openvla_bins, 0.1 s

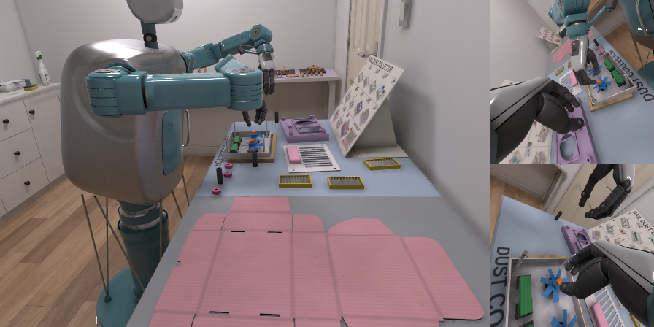R 30 -149 1205, 6 92 38, 77 -28 57, 25, tips 15 27 124, 23 66 125, 6 67 126. L 84 -281 1299, 6 92 39, -23 -36 90, 22, tips 15 -28 125, 24 -66 126, 7 -66 125. Base. Camera 418, -6 -92 -39

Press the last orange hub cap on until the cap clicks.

128 130 129 128 128 128 66 128 128 128 128 128 128 128 128 128 128 128 128 128 128 128 61 128 128 128 128 128 128 128 128 128 128 128 128
